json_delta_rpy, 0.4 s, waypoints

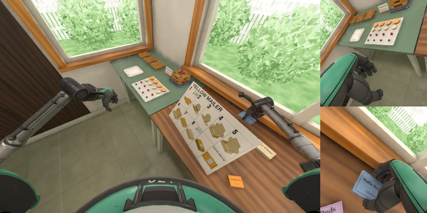R 499 -577 853, -1 -1 -100, 52 -85 0, 54, tips 15 11 124, 21 80 125, 4 80 125, -13 79 121, -27 76 109. L 457 248 1010, 0 -1 -100, -99 14 0, 42, tips 15 -18 124, 21 -75 125, 4 -75 126, -12 -75 121, -28 -78 110. Base. Head 0 48. Camera 87 0 1430, 65 0 -76, 0 -100 0

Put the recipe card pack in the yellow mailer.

{"right": {"position": {"x": -7.1, "y": -2.2, "z": 12.4}, "rotation": {"roll": 2.4, "pitch": -0.4, "yaw": 0.8}, "grip": 0.40, "thumb": {"thumb_x": 0.0, "thumb_y": 11.8, "thumb_z": -1.1}, "index": {"index_x": 0.0, "index_y": -6.5, "index_z": 0.1}, "middle": {"middle_x": 0.1, "middle_y": -3.8, "middle_z": -0.4}, "ring": {"ring_x": 0.0, "ring_y": -1.4, "ring_z": -0.2}, "little": {"little_x": 0.0, "little_y": 0.6, "little_z": 0.0}}, "left": {"position": {"x": 0.7, "y": -0.2, "z": -0.4}, "thumb": {"thumb_x": 0.1, "thumb_y": -0.1, "thumb_z": 0.0}, "middle": {"middle_x": 0.0, "middle_y": 0.1, "middle_z": 0.0}, "ring": {"ring_x": 0.0, "ring_y": -0.8, "ring_z": -0.1}, "little": {"little_x": -0.1, "little_y": -0.1, "little_z": 0.0}}, "base": {"forward": -0.1, "left": 0.1, "turn_left": 0.0}, "head": {"pan": -0.1, "tilt": 0.0}}
